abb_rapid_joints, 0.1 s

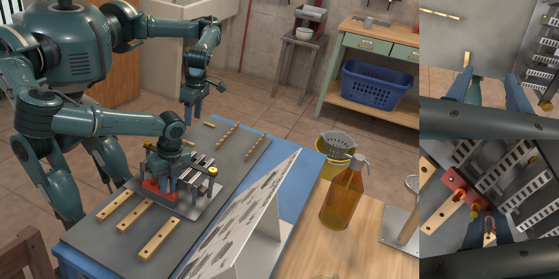R joints 93 29 -107 89 -87 74 89, 495 -127 80, 0 0 -100, 49 87 0, 17. L joints 92 36 -90 108 -88 91 -108, 423 118 168, 0 0 -100, 0 -100 0, 50. Torso joints 389. Base. Camera 901 -760 759, -35 75 -56, 87 48 10
T_ROB_R: MoveAbsJ [92.6,29.2,-107.4,88.9,-87.4,74.1,88.7], vmax, fine, tool0;
T_ROB_R: g_MoveTo 16.6;
T_ROB_L: MoveAbsJ [92.0,36.5,-90.1,108.5,-88.1,90.5,-108.1], vmax, fine, tool0;
T_ROB_L: g_MoveTo 49.8;
Set_torso [388.5];
Set_base [0.0,0.0,0.0];

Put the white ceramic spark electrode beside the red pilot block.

T_ROB_R: MoveAbsJ [94.0,29.6,-106.6,89.6,-86.4,75.6,88.7], vmax, fine, tool0;
T_ROB_R: g_MoveTo 16.7;
T_ROB_L: MoveAbsJ [92.1,36.5,-90.1,108.6,-88.1,90.5,-108.0], vmax, fine, tool0;
